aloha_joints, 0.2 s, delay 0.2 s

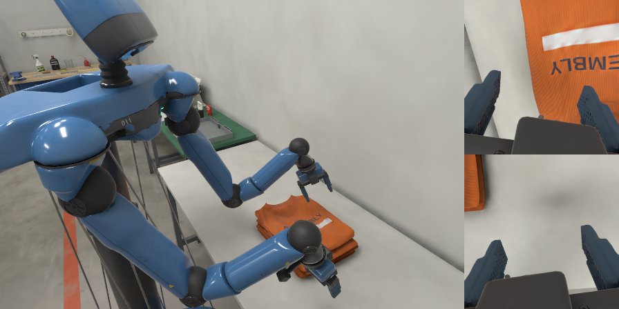R joints -17 27 101 14 -109 -26, 582 -4 221, 23 32 -92, 77 -63 -2, 84. L joints 25 19 114 4 -110 -88, 537 411 217, 38 11 -92, -83 -40 -39, 87. Torso joints 700. Base. Camera 561 -582 902, -32 83 -46, 94 34 -5
[0.431, 0.328, 1.994, 0.062, -1.920, -1.534, 0.93, -0.305, 0.475, 1.766, 0.249, -1.896, -0.454, 0.89, 0.700, 0.000, 0.000, 0.000]

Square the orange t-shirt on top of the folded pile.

[0.353, 0.436, 1.815, 0.012, -1.971, -1.737, 0.83, -0.410, 0.473, 1.729, 0.214, -1.874, -0.348, 0.83, 0.700, 0.000, 0.000, 0.000]
